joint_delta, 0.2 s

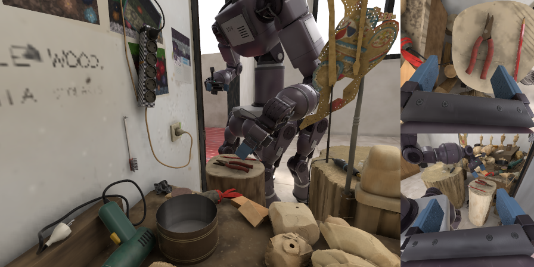R joints -11 34 -15 132 -72 51 -108, 298 -114 276, 16 99 -7, 98 -15 10, 94. L joints 9 13 25 104 51 -65 102, 470 400 80, 47 -32 -82, -74 -64 -17, 94. Torso joints 91. Camera 868 974 342, -36 -89 -26, -92 39 -6

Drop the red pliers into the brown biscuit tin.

L527471530489495427478500
